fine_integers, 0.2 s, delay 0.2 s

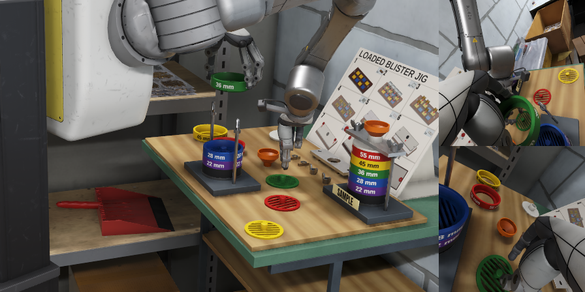R 622 -41 70, 0 0 -100, 74 67 0, 14, tips 15 30 134, 17 72 135, 7 47 80, -11 44 71. L 520 57 262, 1 0 -100, -32 95 0, 88, tips 10 -1 134, 25 -105 137, 7 -105 136, -11 -102 131. Base. Camera -667 -1013 685, 69 63 -34, 69 -72 6
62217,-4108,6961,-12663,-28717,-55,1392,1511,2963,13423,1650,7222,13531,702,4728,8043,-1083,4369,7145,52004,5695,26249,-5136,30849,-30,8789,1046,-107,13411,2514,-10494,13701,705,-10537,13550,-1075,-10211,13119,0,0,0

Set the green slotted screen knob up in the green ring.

62326,-4050,6926,-12685,-28712,-87,1425,1528,2970,13425,1628,7224,13526,697,4739,8066,-1085,4368,7155,51204,5958,17288,-5074,30915,-16,7264,346,-2404,13309,2492,-9949,13794,680,-9311,13551,-1108,-9867,13207,-6,-7,3
